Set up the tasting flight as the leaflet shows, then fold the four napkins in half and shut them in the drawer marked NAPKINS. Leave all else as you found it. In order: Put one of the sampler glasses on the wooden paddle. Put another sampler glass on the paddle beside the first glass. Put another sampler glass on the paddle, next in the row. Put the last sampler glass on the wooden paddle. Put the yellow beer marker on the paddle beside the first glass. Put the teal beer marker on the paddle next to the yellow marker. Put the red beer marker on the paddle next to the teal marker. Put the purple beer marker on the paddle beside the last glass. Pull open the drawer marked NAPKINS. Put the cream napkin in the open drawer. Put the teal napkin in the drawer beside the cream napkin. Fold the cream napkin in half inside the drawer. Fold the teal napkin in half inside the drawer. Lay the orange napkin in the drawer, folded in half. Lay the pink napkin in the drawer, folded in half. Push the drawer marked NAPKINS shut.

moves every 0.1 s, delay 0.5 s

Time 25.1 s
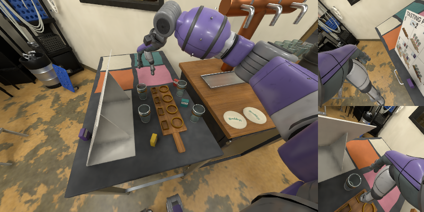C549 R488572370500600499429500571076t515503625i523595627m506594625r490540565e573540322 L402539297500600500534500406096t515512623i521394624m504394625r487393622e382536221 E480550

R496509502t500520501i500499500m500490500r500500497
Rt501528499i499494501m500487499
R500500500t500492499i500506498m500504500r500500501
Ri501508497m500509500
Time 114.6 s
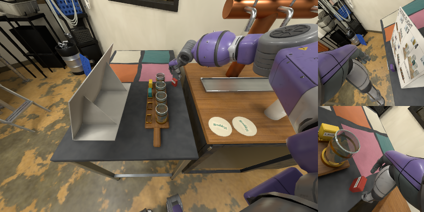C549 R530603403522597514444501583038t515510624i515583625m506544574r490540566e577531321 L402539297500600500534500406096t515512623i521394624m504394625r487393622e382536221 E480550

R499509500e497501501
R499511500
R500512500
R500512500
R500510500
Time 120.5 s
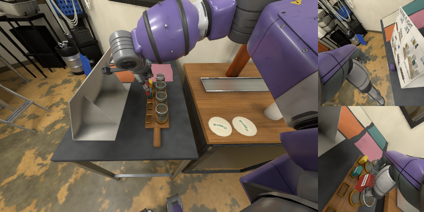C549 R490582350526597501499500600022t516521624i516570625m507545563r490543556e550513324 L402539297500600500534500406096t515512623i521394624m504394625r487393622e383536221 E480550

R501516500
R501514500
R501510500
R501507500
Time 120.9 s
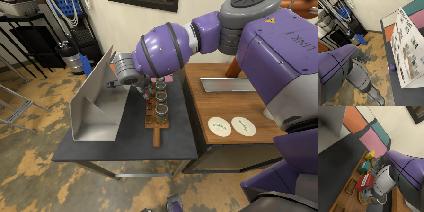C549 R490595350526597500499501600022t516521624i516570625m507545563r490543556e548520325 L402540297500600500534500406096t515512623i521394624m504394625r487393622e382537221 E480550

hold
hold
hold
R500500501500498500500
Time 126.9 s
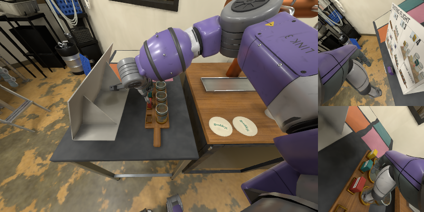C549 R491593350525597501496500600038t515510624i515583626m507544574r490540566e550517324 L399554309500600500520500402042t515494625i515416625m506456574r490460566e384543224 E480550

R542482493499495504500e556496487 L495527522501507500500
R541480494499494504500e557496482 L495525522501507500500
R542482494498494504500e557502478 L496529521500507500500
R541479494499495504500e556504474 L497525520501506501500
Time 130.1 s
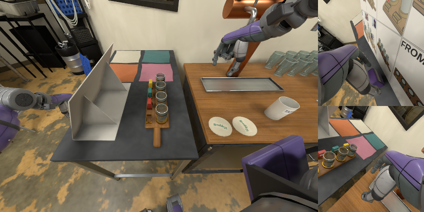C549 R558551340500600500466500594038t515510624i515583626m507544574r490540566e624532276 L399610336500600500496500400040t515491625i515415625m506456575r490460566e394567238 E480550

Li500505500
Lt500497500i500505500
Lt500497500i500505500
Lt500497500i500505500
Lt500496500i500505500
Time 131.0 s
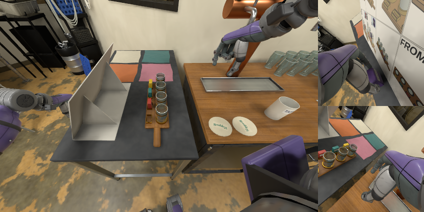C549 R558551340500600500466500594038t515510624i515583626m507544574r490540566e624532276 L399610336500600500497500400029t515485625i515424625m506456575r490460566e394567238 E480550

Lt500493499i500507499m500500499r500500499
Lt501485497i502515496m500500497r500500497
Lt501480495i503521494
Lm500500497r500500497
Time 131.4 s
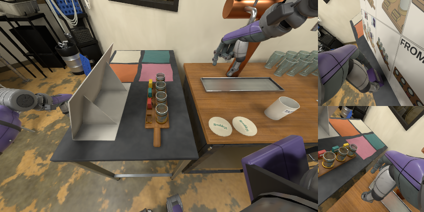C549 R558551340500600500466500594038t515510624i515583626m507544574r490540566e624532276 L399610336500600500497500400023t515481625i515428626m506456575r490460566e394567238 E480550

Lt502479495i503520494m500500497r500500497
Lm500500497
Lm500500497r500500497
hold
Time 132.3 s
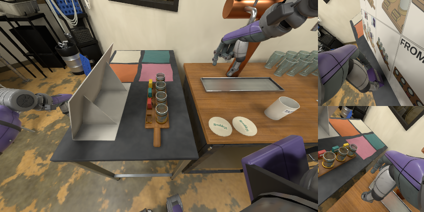C549 R558551340500600500466500594038t515510624i515583626m507544574r490540566e624532276 L399610336500600500497500400021t515479624i516430625m506456568r490460560e394567238 E480550

L500470501
L503466501
L505458502
L507454502
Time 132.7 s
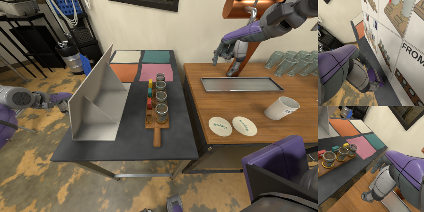C549 R558551340500600500466500594038t515510624i515583626m507544574r490540566e624532276 L399607336500600500497500400021t515479624i516430625m506456565r490459557e394566238 E480550

L508451502
L509453502
L510454503500499500500
L513456503500497500500
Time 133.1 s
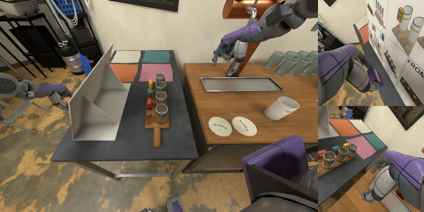C549 R558552340500600500466500594038t515510624i515583626m507544574r490540566e624532276 L399594336500600500497500400021t515479624i516430625m506455563r490458556e392561239 E480550

L517456504500495500500
L519458505499494500500
L520460506499494500500
L520459506500494500500
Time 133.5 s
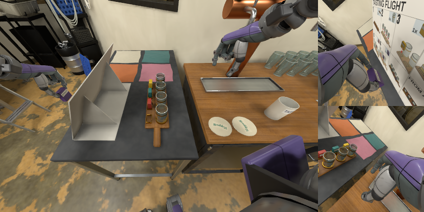C549 R558551340500600500466500594038t515510624i515583626m507544574r490540566e624532276 L403574337500600500497500400021t515479624i516430625m506455563r490458556e392554244 E480550

L520458506500494500500e510474521
L518463505500494500500
L514472504500495500500
L509482503
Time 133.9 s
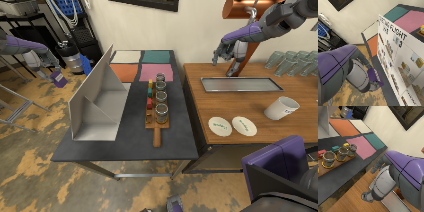C549 R558551340500600500466500594038t515510624i515583626m507544574r490540566e624532276 L411554339500600500505500400021t515479624i516430625m506455563r490458556e394545254 E480550

L504492501
hold
hold
hold
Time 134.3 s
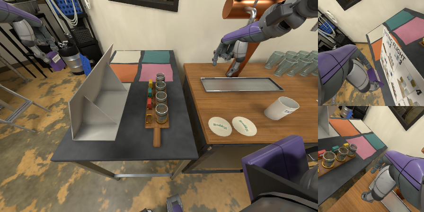C549 R558552340500600500466500594038t515510624i515583626m507544574r490540566e624532276 L418539341500600500513500401021t515479624i516430625m506455563r490458556e398536262 E480550

B496501499
B483502497
B467504494
B455506492
B451506491
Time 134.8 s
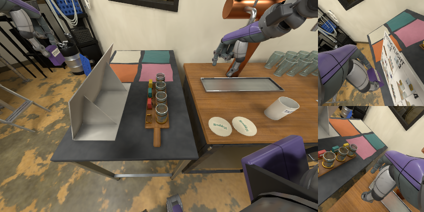C549 R558551340500600500466500594038t515510624i515583626m507544574r490540566e624532276 L419537342500600500514500401021t515479624i516430625m506455563r490458556e399534263 E480550

B457505492
L499501503 B471504494
hold
hold
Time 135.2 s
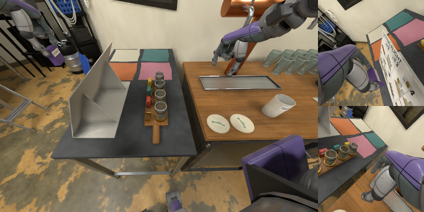C550 R558552340500600499466501594038t515510624i515583626m507544574r490540566e624532275 L419538341500600499514499401021t515479624i516430625m506455563r490458556e400534261 E480550

hold
hold
hold
Lt503479495r500499500
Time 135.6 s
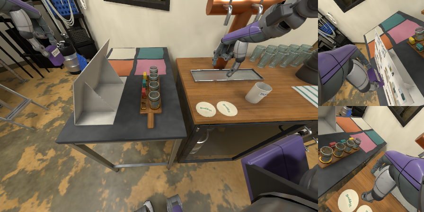C549 R558551340500600501466499594038t515510624i515583626m507544574r490540566e623532278 L419537342500600500514500401021t515479624i516430625m506455563r490458556e399535264 E480550

hold
hold
hold
hold
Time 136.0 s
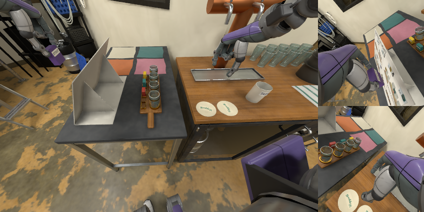C549 R558552340500600500466500594038t515510624i515583626m507544574r490540566e624532276 L419537342500600500514500401021t515479624i516430625m506455563r490458556e399534263 E480550

L509500500500499500500
L519500500
L530500501500498500500
L538500500500497500500
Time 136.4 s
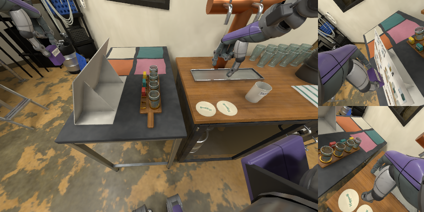C549 R558552340500600500466500594038t515510624i515583626m507544574r490540566e624532276 L419537342500600500514500401021t516479624i516430625m506455563r490457556e399534263 E480550

L542501500500496500500
L543501500500497500500e514492515
L543502501500497500500e512485512
L541503501500497500500e511482510
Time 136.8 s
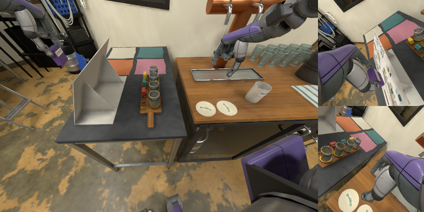C549 R558551340500600500466500594038t515510624i515583626m507544574r490540566e624532276 L424537342500600500515500401021t516479624i516430625m506455563r490457556e401534266 E480550

L541508502500497500500e514489512
L539515503
L539519504500499499500
L537520504500499499500
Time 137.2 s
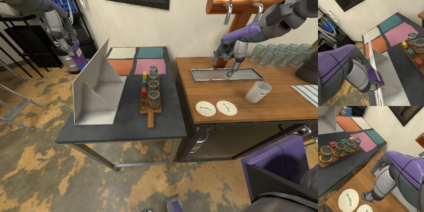C549 R558551340500600500466500594038t515510624i515583626m507544574r490540566e624532276 L441537342500600500520500402021t516479624i516430625m506455563r490457556e407531271 E480550

L537521504500499500500
L535522504500499500500
L528527504
L520531504500501500500
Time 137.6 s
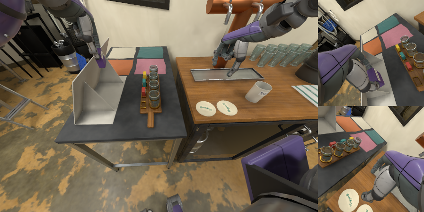C549 R558551340500600500466500594038t515510624i515583626m507544574r490540566e624532277 L456540343499600500523500403021t516479624i516430625m506455563r490457556e412529276 E480550

L512535503500503500500e503517500
L507536504500504500500e499518497
L506539504500504499500e498520496
L506539504500503499500
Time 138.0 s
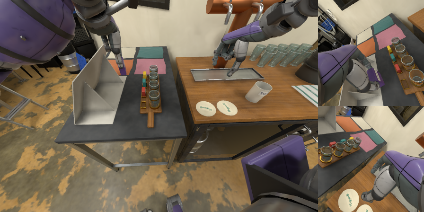C549 R558551340500600500466500594038t515510624i515583626m507544574r490540566e624532276 L471549344500600500525500403021t516479624i516430625m506455563r490457556e421533282 E480550

L506539504501503500500
L506538504501504500500
L505535504500505500500
L504532505500505500500
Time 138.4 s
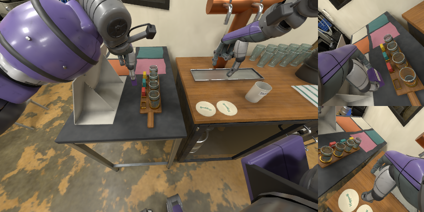C549 R558551340500600500466500594038t515510624i515583626m507544574r490540566e624532276 L478563346500600500522500402021t516479624i516430625m506455563r490457556e423540283 E480550

L503527506500505500500
L503527506500506500500
L502524506501505500500
L502522505501504499500
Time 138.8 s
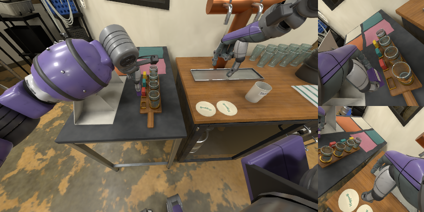C549 R558552340500600500466500594038t515510624i515583626m507544574r490540566e624532276 L480579348500600500517500401021t516479624i516430625m506455563r490457556e423549281 E480550

L501519503500503500500
L500515501500501500500
L500511500
L500507500
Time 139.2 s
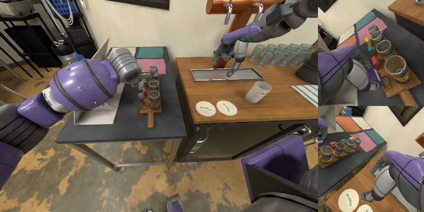C549 R558551340500600500466500594038t515510624i515583626m507544574r490540566e624532276 L482593350500600500508500400021t516479624i516430625m506455563r490457556e424556279 E480550

L500504500
Lt501479495
hold
hold
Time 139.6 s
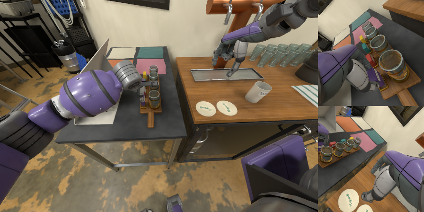C549 R558551340500600500466500594038t515510624i515583626m507544574r490540566e624532276 L482601351500600500505500400021t516479624i516430625m506455563r490457556e425560278 E480550

L499501501
L498502501
L498502501
hold
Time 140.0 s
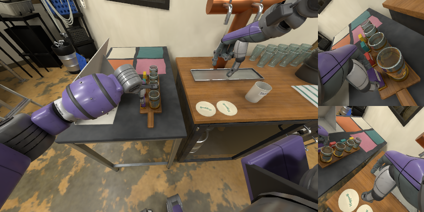C549 R558551340500600500466500594038t515510624i515583626m507544574r490540566e624532276 L482602351500600500505500400021t516479624i516430625m506455563r490457556e425560278 E480550

hold
hold
hold
L499500500
L499501500
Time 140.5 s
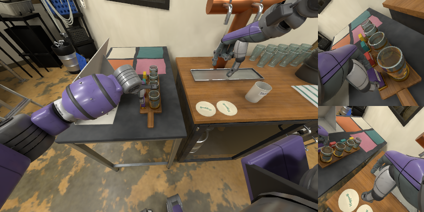C549 R558551340500600500466500594038t515510624i515583626m507544574r490540566e624532276 L482603352500600500505500400021t516479624i516430625m506455563r490457556e425561278 E480550

L500502500
L500503500
L500503499
L500504499
L500505500
L500504501
L500503500
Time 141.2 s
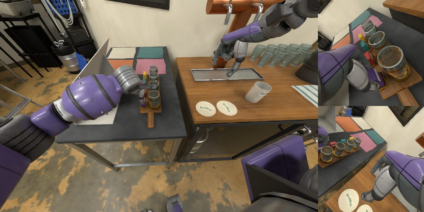C549 R558551340500600500466500594038t515510624i515583626m507544574r490540566e624532276 L481603352500600500505500400021t516479624i516430625m506455563r490457556e425561278 E480550

L500503500
L500504500
hold
hold
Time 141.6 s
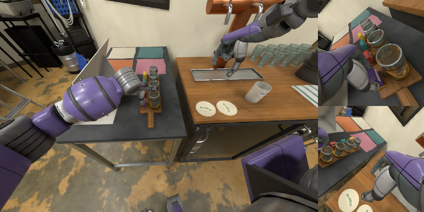C549 R558551340500600500466500594038t515510624i515583626m507544574r490540566e624532276 L481605352500600500505500400021t516479624i516430625m506455563r490457556e425562277 E480550

hold
L500500500t500489498i501510498
Lt500501500i500501500
Li500499500
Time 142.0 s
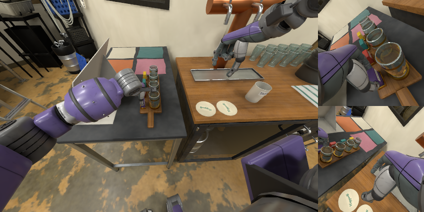C549 R558551340500600500466500594038t515510624i515583626m507544574r490540566e624532276 L481606352500600500505500400021t516479624i516430625m506455563r490457556e425562277 E480550

Lt500502500i500499500
Lt500502500i500498500
Lt500502500i500498500
Lt500507500i500491500m500501504r500502504
L500499500t500507500i500490500m500502507r500501505
Lt499506500m500501509r500501505
Li499496500r500501506
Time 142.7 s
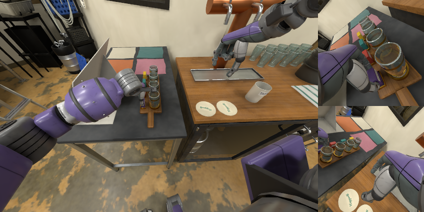C549 R558551340500600500466500594038t515510624i515583626m507544574r490540566e624532276 L481606352500600500505500400026t516482624i516427625m506455563r490457556e425562277 E480550

Lm500499504
Lr500501504
Lm500500502
L500497500
L500493500
